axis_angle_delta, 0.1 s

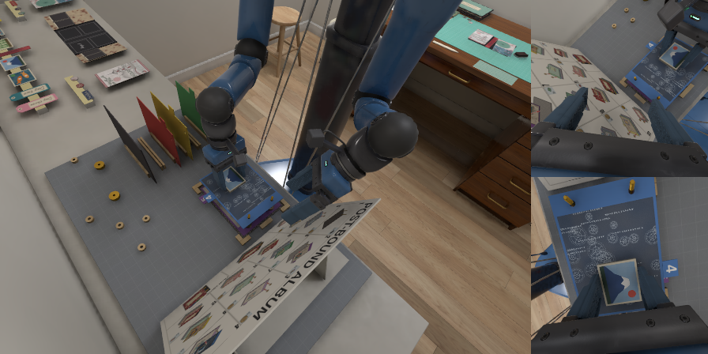R 414 64 74, 0 21 -98, 100 0 0, 55. L 399 254 198, 56 -32 -76, -76 -57 -32, 94. Base. Camera 651 390 670, -43 -37 -82, -74 67 8

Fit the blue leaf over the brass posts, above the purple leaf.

right position: 0.0 0.0 -0.9; gripper: 4.9
left position: 0.0 0.0 0.0; rotation: -0.74 0.56 0.37 0.1
base: 0.0 0.0 0.0
